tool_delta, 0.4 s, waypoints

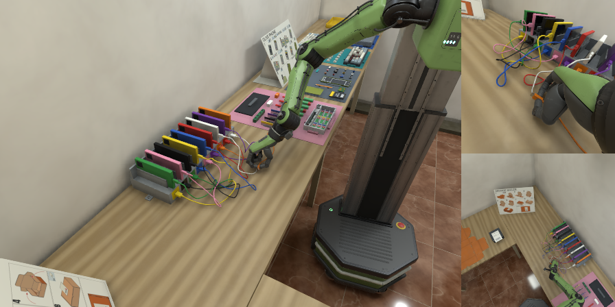R 91 778 862, -2 94 -33, -99 1 10, 0, tips 18 38 106, 19 56 107, 7 45 62, -10 43 56. Base. Camera 789, -2 63 78, 100 2 0

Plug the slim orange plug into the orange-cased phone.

R500488502498497508500t502512493i501492497m500500500r500500500 B500500500
